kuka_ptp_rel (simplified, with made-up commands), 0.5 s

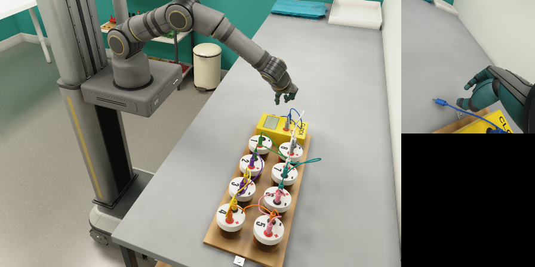R joints 7 54 13 71 37 43 -64, 596 128 102, -20 20 -96, 73 68 -1, 13, tips 12 21 104, 13 57 105, 5 36 63. Torso joints 581. Base. Camera 691 -861 730, -30 71 -63, 92 38 -1

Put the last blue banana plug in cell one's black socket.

PTP_REL {A1 0.32, A2 5.49, A3 0.86, A4 -4.26, A5 -0.01, A6 2.65, A7 -1.34}
